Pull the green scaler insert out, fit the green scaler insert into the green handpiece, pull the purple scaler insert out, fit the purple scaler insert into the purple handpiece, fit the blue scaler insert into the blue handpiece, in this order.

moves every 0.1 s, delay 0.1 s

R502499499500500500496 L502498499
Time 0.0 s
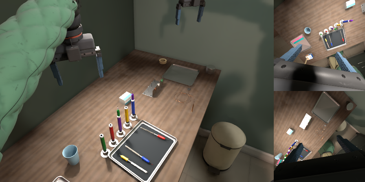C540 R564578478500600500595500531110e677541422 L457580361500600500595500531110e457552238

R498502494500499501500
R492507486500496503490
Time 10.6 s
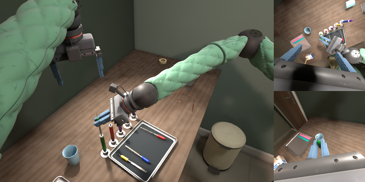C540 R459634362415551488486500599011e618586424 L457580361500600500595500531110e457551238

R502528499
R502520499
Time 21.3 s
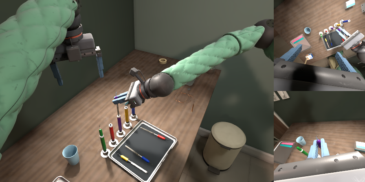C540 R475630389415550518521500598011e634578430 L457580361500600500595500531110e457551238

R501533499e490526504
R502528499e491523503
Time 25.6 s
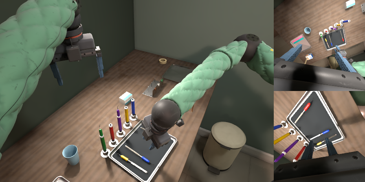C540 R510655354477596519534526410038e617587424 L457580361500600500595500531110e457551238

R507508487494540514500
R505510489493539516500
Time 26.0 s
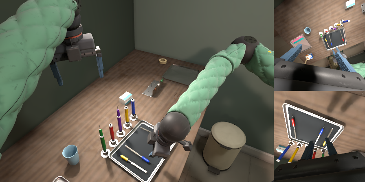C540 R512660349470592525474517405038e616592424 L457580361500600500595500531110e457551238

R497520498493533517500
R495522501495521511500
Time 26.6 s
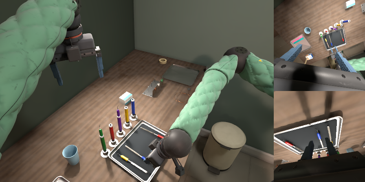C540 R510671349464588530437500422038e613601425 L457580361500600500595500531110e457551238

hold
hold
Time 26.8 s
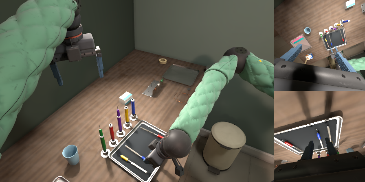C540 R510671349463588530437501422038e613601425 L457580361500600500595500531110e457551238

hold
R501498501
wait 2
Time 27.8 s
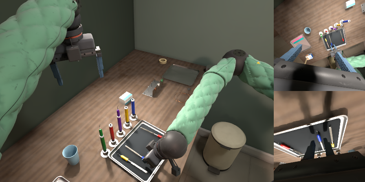C540 R507678352462588530437500422024e613606425 L457580361500600500595500531110e457551238

R497510503500500500500e496505498
R499504501e497505499
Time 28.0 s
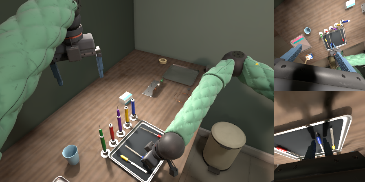C540 R506680353462588530437500422024e612606425 L457580361500600500595500531110e457551238

R500500500
hold
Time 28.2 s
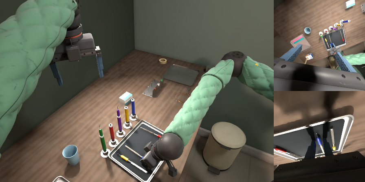C540 R505681353462588530437500422024e612607425 L457580361500600500595500531110e457551238

R501498499500500500476
R501498499
hold
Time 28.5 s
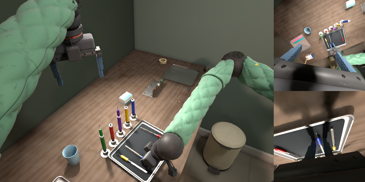C540 R505681353463588530437500422024e612607425 L457580361500600500595500531110e457551238

hold
hold
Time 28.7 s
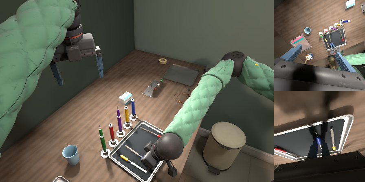C540 R505681353463588530437500422011e612607425 L457580361500600500595500531110e457551238

hold
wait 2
R501488500
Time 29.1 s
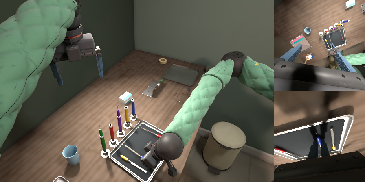C540 R505681353463588530437500422011e612607425 L457580361500600500595500531110e457551238

R501477500
R502467499
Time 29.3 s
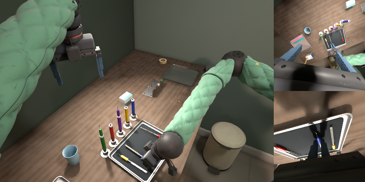C540 R505677353462588530437500422011e613605425 L457580361500600500595500531110e457551238

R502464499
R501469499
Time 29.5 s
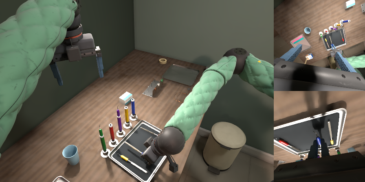C540 R506669353463588530437500422011e613601425 L457580361500600500595500531110e457551238

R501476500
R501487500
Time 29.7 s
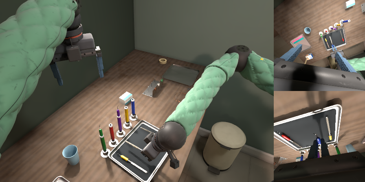C540 R506664353463588530437500422011e614599425 L457580361500600500595500531110e457551238

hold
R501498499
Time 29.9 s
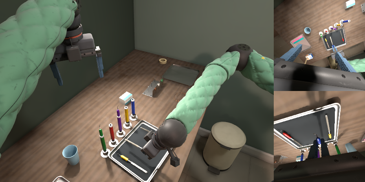C540 R506663353463588530437500422011e614598425 L457580361500600500595500531110e457551238

hold
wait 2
R500492508504492499500
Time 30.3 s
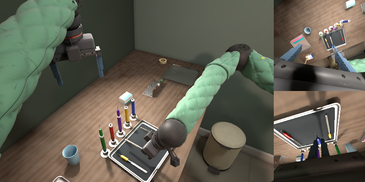C540 R506663353463588530437500422011e614598425 L457580361500600500595500531110e457551238

R498484517508483497500
R497478525512474495500e517475504
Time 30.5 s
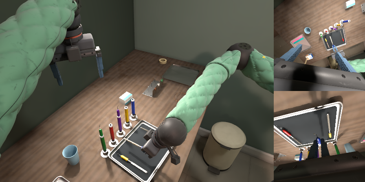C540 R505661356461587530447505416011e617595426 L457580361500600500595500531110e457551238

R496476528515468494500e519471503
R496476528517466494500
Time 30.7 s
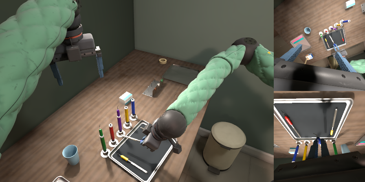C540 R504656362458586530468517407011e621588427 L457580361500600500595500531110e457551238

R496477526519466493500
R496478525520465493500
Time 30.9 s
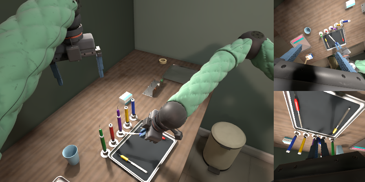C540 R503652368455584531492530405011e625582427 L457580361500600500595500531110e457551238

R496478525520465493500
R496479524521465493500
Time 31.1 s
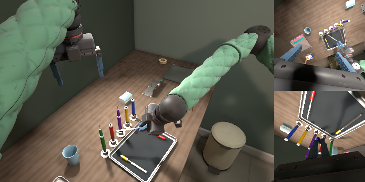C540 R502647373451582531518544412011e630577427 L457580361500600500595500531110e457551238

R497480522521466493500e513478497
R497480522522467493500
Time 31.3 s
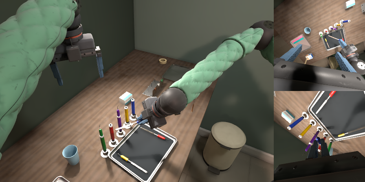C540 R501644378448580531541555427011e633571427 L457580361500600500595500531110e457551238

R497480521522468493500
R497481521523468493500
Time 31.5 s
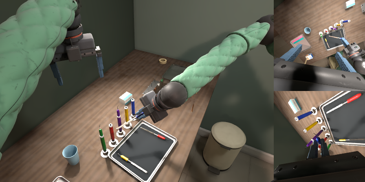C540 R500640383445578531558562448011e637567426 L457580361500600500595500531110e457551238

R497481521524468493500
R497481521525469493500e510480494
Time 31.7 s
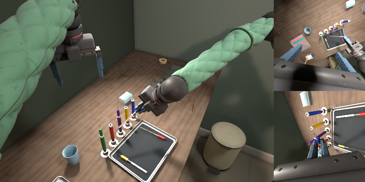C540 R499636387442575531571566474011e640562426 L457580361500600500595500531110e457551238

R497480522525469493500e509479492
R497479522526469492500
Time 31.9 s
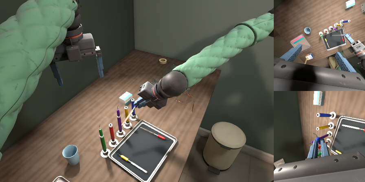C540 R498632392439573531577564503011e643557424 L457580361500600500595500531110e457551238

R497480522526470492500
R497479523526471493500
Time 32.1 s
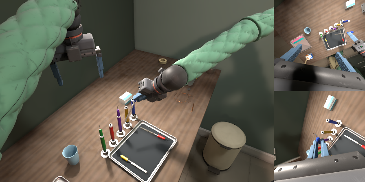C540 R497628397436571530577556531011e646553422 L457580361500600500595500531110e457551238

R497478525527471493500
R497477526529471493500e506482491
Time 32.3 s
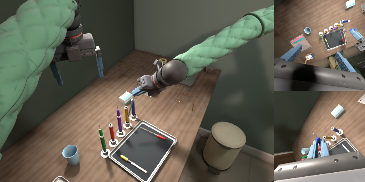C540 R496624402433568530570544557011e649549421 L457580361500600500595500531110e457551238

R497477526528472493500e504482489
R497480525528474493500e503485491
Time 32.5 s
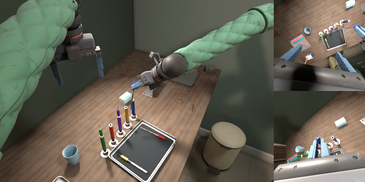C540 R495620408430565530558526577011e651544418 L457580361500600500595500531110e457551238

R497487523526477494500e500492494
R498498516518484496500e496499498
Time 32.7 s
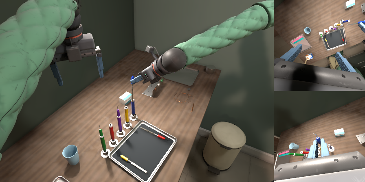C540 R494617413428563530544508589011e652541417 L457580361500600500595500531110e457551238

R500509509508492498500
R501508503503498500500
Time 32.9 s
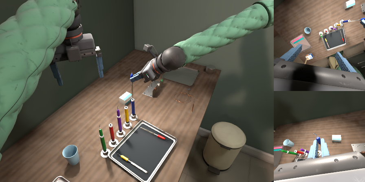C540 R494619415427562529538501592011e652542417 L457580361500600500595500531110e457551238

hold
hold
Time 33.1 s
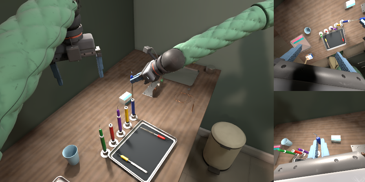C540 R494620415427562530538500593011e652542417 L457580362500600500595500531110e457551238

hold
hold
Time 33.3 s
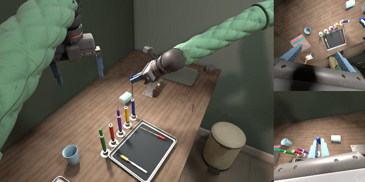C540 R494620415427562530538500592011e652542417 L457580361500600500595500531110e457552238

R501501499500500499500
R501504499499500499500
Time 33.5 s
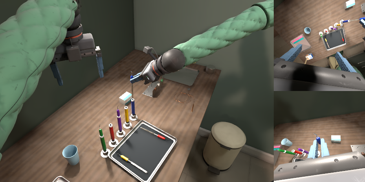C540 R494620415427562530538500592011e651542417 L457580361500600500595500531110e457552238

R501504499
R502502499
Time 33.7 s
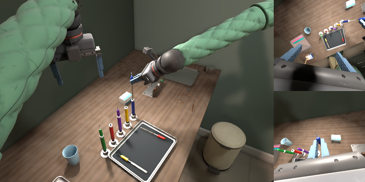C540 R493622415428563529538501592011e651543418 L457580361500600500595500531110e457552238

R502501499
R502501499
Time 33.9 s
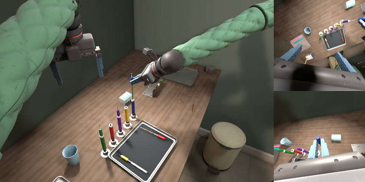C540 R494622415428563529538501592011e651543418 L457580361500600500595500531110e457551238

R501503499
R501503499
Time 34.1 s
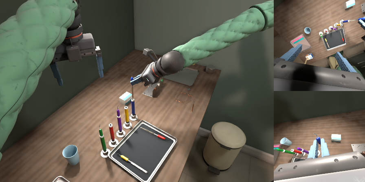C540 R494623415428562530538500592011e651544418 L457580361500600500595500531110e457552238

R501502499
hold
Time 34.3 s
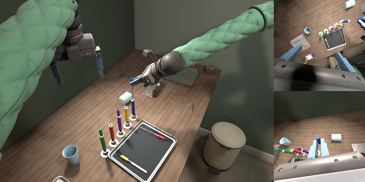C540 R493624415428563529538501592011e651544418 L457580361500600500595500531110e457552238

hold
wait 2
R502510499
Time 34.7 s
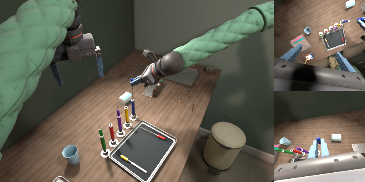C540 R493624415428563529538500592011e651544418 L457580361500600500595500531110e457552238

R502523499
R501532500e486523511
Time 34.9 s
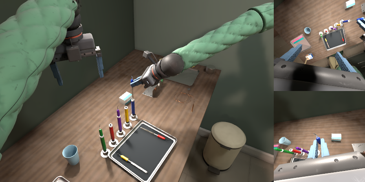C540 R494628415428563530538500592011e650547420 L457580361500600500595500531110e457551238

R501535500
R501533499
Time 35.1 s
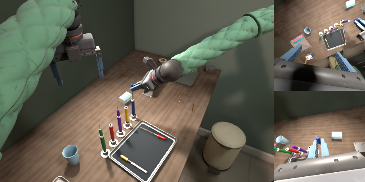C540 R493636415428563529538501592011e648552423 L457580361500600500595500531110e457551238

R502529498500500500500
R502520499
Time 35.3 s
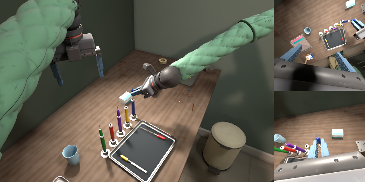C540 R493642415428563529538501592011e647557425 L457580361500600500595500531110e457551238

R502513499
R501508499
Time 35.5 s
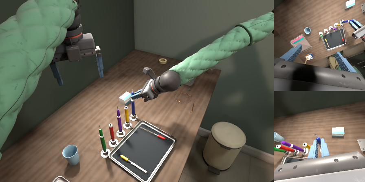C540 R494645415428562529538501593011e646559426 L457580361500600500595500531110e457551238

R501509499
R501508499
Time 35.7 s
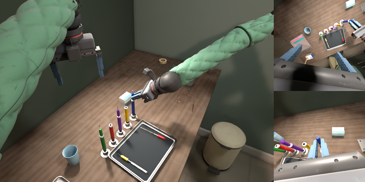C540 R494646415427562530538500592011e646561427 L457580361500600500595500531110e457551238

hold
R501501499
